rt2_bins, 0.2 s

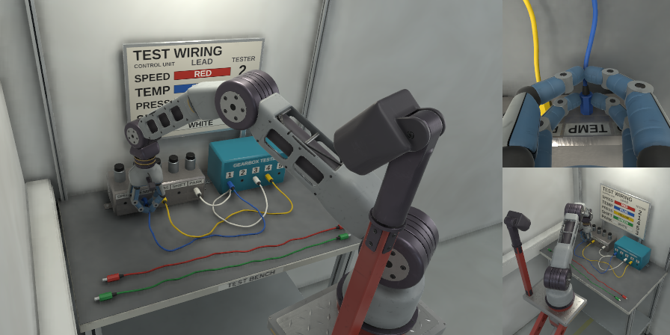R 846 276 57, -3 1 -100, 13 99 0, 0, tips 19 -8 144, 18 5 143, -18 12 145, -18 -13 146. Base. Camera -125 626 905, 67 -49 -56, -53 -84 10

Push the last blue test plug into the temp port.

0 128 128 128 128 128 128 255 128 108 139 128 154 144 128 155 145 128 101 146 128 128 128
